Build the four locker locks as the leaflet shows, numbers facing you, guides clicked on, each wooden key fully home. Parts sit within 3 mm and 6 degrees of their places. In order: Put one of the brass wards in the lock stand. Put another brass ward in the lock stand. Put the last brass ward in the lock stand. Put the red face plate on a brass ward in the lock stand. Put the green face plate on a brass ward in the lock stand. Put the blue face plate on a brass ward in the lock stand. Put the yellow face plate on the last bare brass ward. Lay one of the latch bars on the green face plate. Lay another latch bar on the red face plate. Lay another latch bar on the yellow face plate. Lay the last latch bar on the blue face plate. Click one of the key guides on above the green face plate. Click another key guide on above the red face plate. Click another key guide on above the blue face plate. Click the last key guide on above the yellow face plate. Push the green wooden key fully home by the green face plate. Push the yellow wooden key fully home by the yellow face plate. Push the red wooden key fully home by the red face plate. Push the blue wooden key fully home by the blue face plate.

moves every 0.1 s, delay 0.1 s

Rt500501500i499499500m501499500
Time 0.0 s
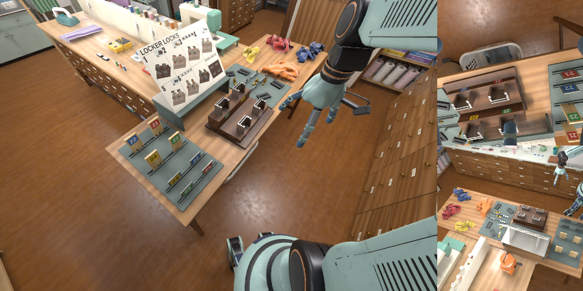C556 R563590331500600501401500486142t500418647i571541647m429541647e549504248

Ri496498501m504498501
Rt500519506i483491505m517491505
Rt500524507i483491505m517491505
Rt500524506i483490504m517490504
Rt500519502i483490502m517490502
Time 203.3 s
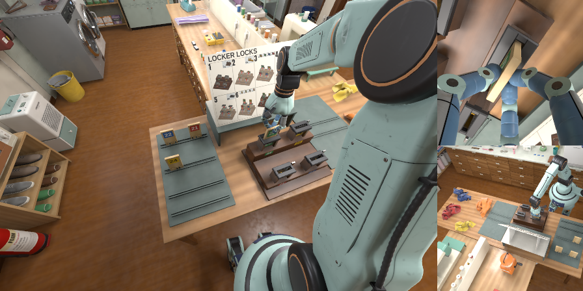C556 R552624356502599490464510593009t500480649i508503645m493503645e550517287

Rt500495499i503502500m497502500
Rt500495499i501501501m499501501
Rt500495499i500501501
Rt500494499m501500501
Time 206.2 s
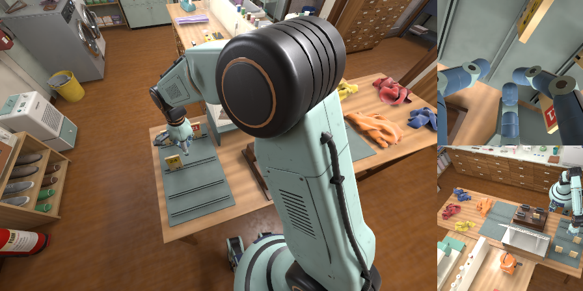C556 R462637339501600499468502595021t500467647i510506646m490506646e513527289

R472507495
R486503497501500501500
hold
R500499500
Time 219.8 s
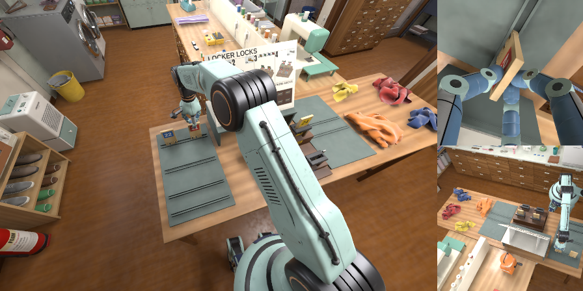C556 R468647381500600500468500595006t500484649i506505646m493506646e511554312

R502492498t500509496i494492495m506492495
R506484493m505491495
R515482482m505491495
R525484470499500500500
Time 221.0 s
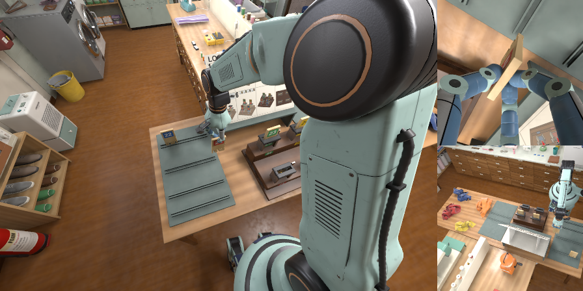C556 R500630347500600498467502594005t500482650i506503645m493503645e532519287

R540486466497499499500
R540486468
R542486470
R544486472498499499500
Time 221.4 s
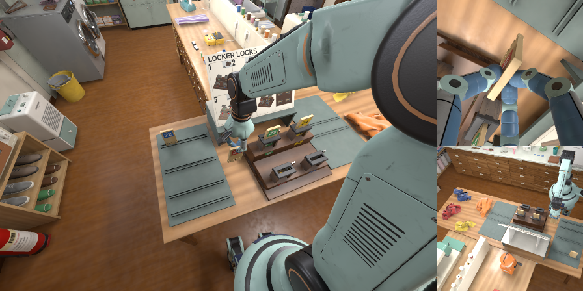C556 R518624332500600496466504594005t500482650i506503645m493503645e542510272

R546486475497499499500
R547486478
R549487483498500499500
R551489489498499499500
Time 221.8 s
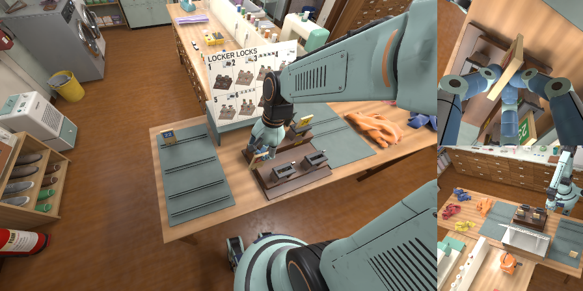C556 R538618322500600494465506594005t500482650i506503645m493503645e549505257

R553493497497499499500
R550498504497499499500
R540505508
R526510509
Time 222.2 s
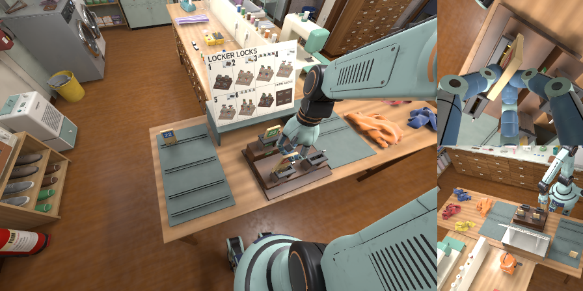C556 R561617321500600490464509593005t500482650i506503645m493503645e550505256

R513508507
hold
hold
hold
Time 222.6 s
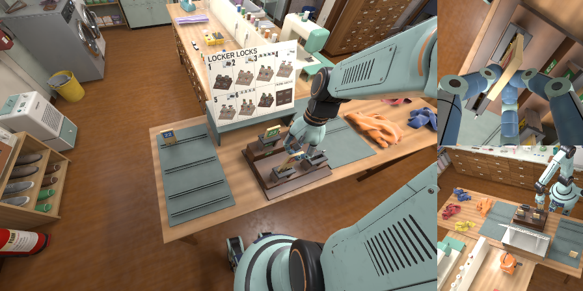C556 R565619323501600490464509593005t500482650i506503645m493503645e551506259

R501504501499498498500
R502508502499496497500
R501510502
R500511501
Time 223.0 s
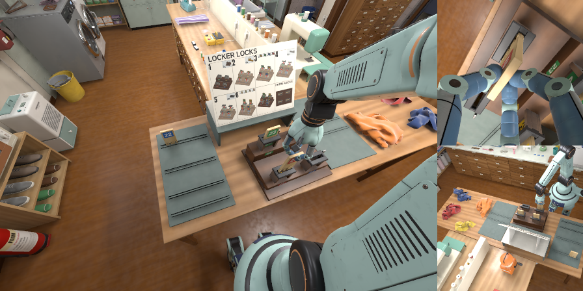C556 R565621323504599490461511591005t500482650i506503645m493503645e551506261

R500514500
R500517500
R500517500
R500515500
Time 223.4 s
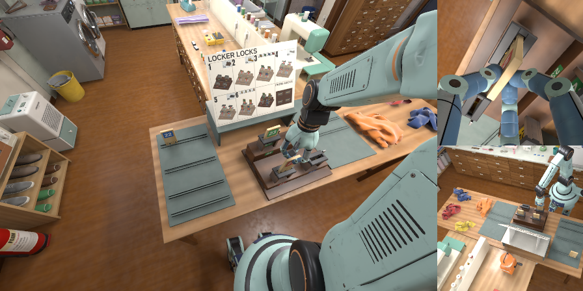C556 R565628324504599489461511591005t500482650i506503645m493503645e552507265

R500512500
R500512499
R500511500
R500510500
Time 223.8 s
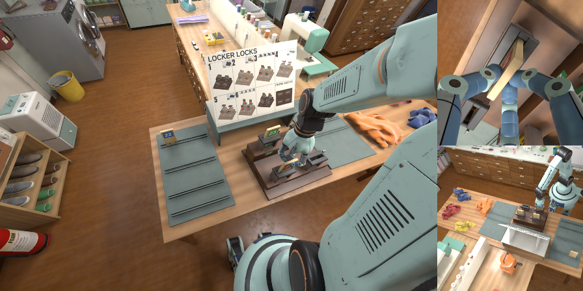C556 R565634323504599489461511591005t500482650i506503645m493503645e552509270

R500507500
hold
hold
Rt500496499i504502500m496502500
hold
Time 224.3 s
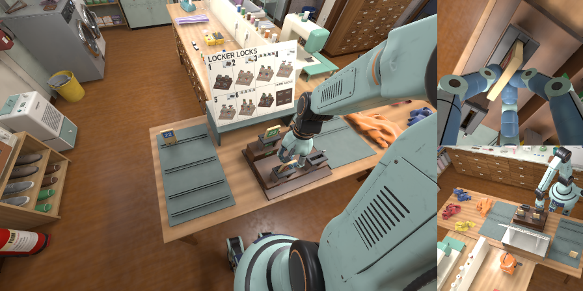C556 R565636324504599489461511591005t500482649i506503645m494503645e553509272

Rt500496499
Rt500495499i503502500m497502500
Rt500495499i501501501m499501501
Rt500495498
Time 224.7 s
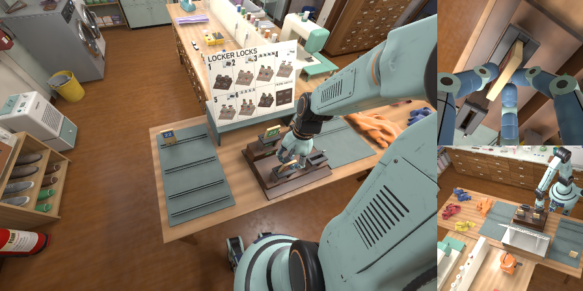C556 R565636323504599490461511591014t500477648i510505645m490505645e553509272

Rt500494499m501500501
Rt500494500i500500501m501500501
Rt500496500
hold
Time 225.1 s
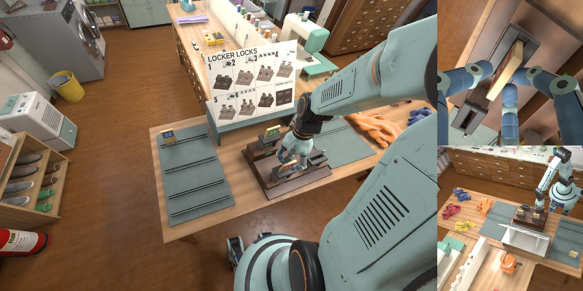C556 R565636323504599490461511591020t500470647i510506646m490506646e553509272

hold
R498488502
R493477504
R477479509
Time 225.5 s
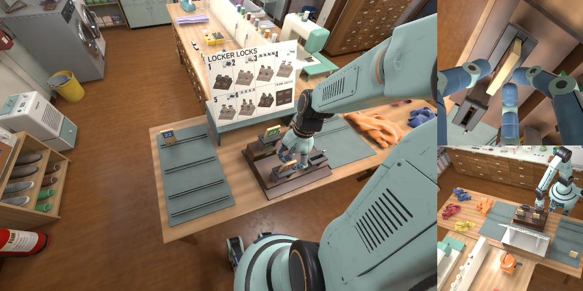C556 R564632324504599490461511591021t500468647i510506646m490506646e552509270

R461486515501500501500
R452493520501501501500
R450497520
R449500519501501501500
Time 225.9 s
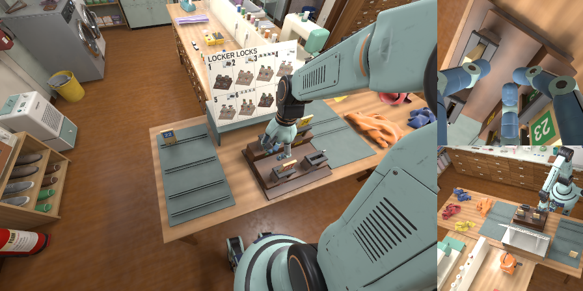C556 R547627331504599491462510592021t500468647i510506646m490506646e549508269

R450502519
R450504519501501501500
R450505520502501501500
R450505520502501501500
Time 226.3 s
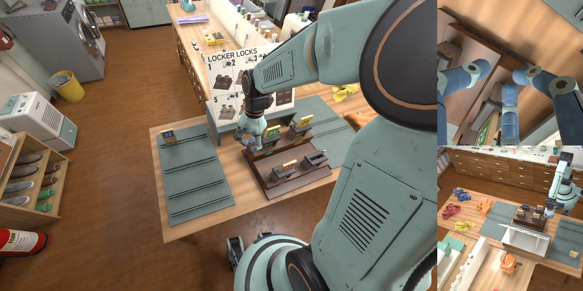C556 R525628339504600492463509593021t500468647i510506646m490506646e543512277

R450505519502501502500
R449506519
R450507520501501501500
R450507520502501501500
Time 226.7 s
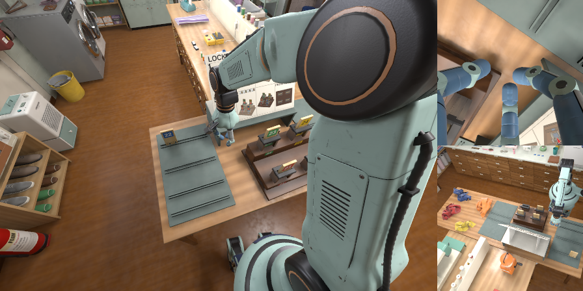C556 R502630348503600494464506593021t500468647i510506646m490506646e534517285

R450507520502501501500
R450508520502501501500
R450508519
R449508519502501501500
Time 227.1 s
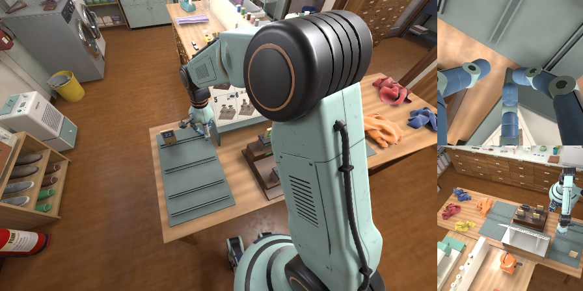C556 R481633356502600496466504594021t500468647i510506646m490506646e523527294

R449508520
R450509520502501502500
R451509520
R451509520502501501500
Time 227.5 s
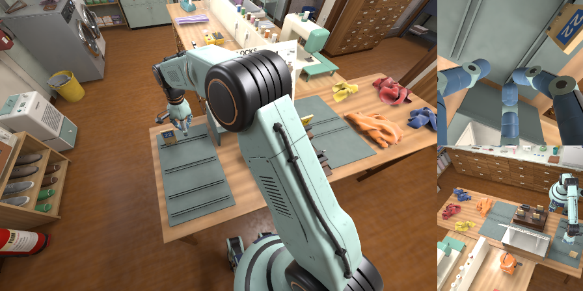C556 R458636364501600498467502594021t500468647i510506646m490506646e510540301

R451509519
R459508516
R471506512501500501500
R486503506
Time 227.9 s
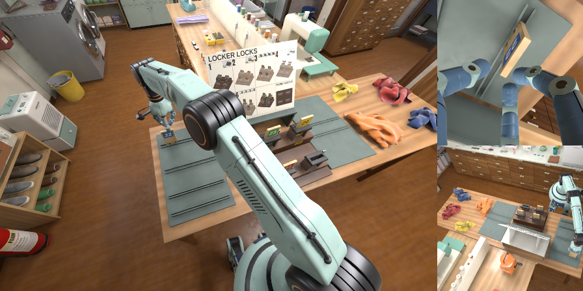C556 R439639371501600499468501595021t500468647i510506646m490506646e497562307

R496501502
hold
hold
R500509500501501500500
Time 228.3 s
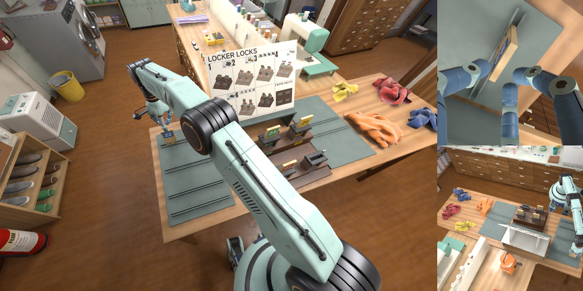C556 R437639372500600500468501595021t500468647i510506646m490506646e494569308

R499517499
R500518497
R501516496
R501509497
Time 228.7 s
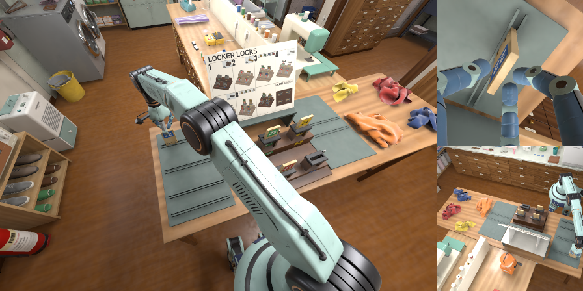C556 R437646371501600500469500595021t500468647i510506646m490506646e494569308

hold
hold
Rt500506501i494497498m506497498
Rt500505502
Rt500505502i494497498
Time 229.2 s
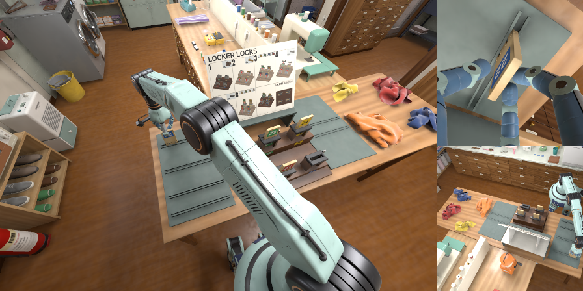C556 R437647371500600500469500595019t500469647i509505646m491505646e494568308

Rt500505501
Rt500506501
Rt500507500
Rt500508499
